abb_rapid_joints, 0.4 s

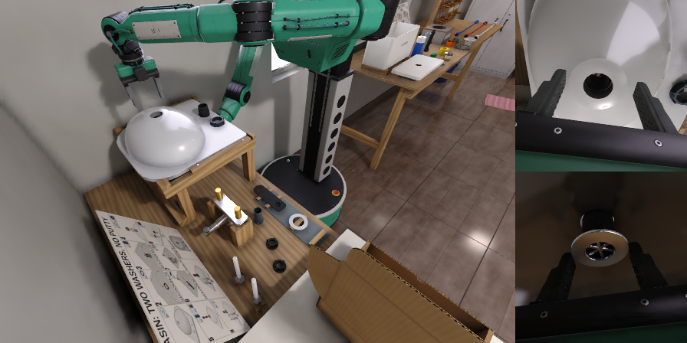R joints 28 -3 -19 41 10 86 -8, 694 -122 251, 44 6 90, 13 -99 0, 62. L joints 96 -13 -100 42 102 -87 -39, 692 -148 377, 0 0 -100, -100 6 0, 78. Torso joints 704. Base. Camera 879 667 751, -43 -56 -70, -76 65 -5
T_ROB_R: MoveAbsJ [28.0,-3.1,-18.8,41.0,10.1,85.7,-7.8], vmax, fine, tool0;
T_ROB_R: g_MoveTo 61.9;
T_ROB_L: MoveAbsJ [96.3,-12.9,-99.7,42.1,102.1,-86.9,-39.2], vmax, fine, tool0;
T_ROB_L: g_MoveTo 77.6;
Set_torso [703.8];
Set_base [0.0,0.0,0.0];

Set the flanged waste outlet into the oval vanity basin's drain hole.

T_ROB_R: MoveAbsJ [26.0,-2.3,-18.6,48.7,10.2,80.3,-8.5], vmax, fine, tool0;
T_ROB_R: g_MoveTo 49.8;
T_ROB_L: MoveAbsJ [96.9,1.8,-100.9,63.2,101.2,-82.3,-21.7], vmax, fine, tool0;
